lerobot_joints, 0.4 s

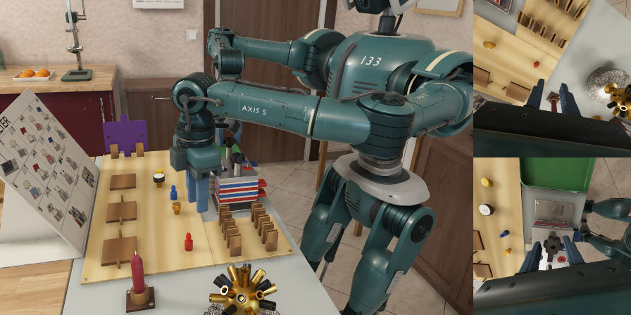R joints 97 42 -93 117 95 -89 -22, 388 -137 140, 0 0 -100, -99 -13 0, 43. L joints 91 22 -85 64 89 -96 -134, 578 143 148, -1 0 -100, -7 100 0, 31. Torso joints 464. Base. Camera 785 733 522, -40 -82 -41, -90 43 2
{"right_j1.pos": 97.2, "right_j2.pos": 42.1, "right_j3.pos": -93.4, "right_j4.pos": 117.4, "right_j5.pos": 95.4, "right_j6.pos": -88.7, "right_j7.pos": -22.1, "right_grip.pos": 39, "left_j1.pos": 91.1, "left_j2.pos": 22.2, "left_j3.pos": -85.1, "left_j4.pos": 64.4, "left_j5.pos": 88.8, "left_j6.pos": -95.6, "left_j7.pos": -134.0, "left_grip.pos": 28, "t1.pos": 463.7, "forward.pos": 0.0, "left.pos": 0.0, "turn_left.pos": 0.0}

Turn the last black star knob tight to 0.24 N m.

{"right_j1.pos": 96.0, "right_j2.pos": 42.1, "right_j3.pos": -92.1, "right_j4.pos": 117.2, "right_j5.pos": 95.0, "right_j6.pos": -89.6, "right_j7.pos": -75.8, "right_grip.pos": 39, "left_j1.pos": 91.0, "left_j2.pos": 22.2, "left_j3.pos": -85.1, "left_j4.pos": 64.4, "left_j5.pos": 88.8, "left_j6.pos": -95.6, "left_j7.pos": -134.0, "left_grip.pos": 28, "t1.pos": 463.8, "forward.pos": 0.1, "left.pos": -0.1, "turn_left.pos": 0.0}
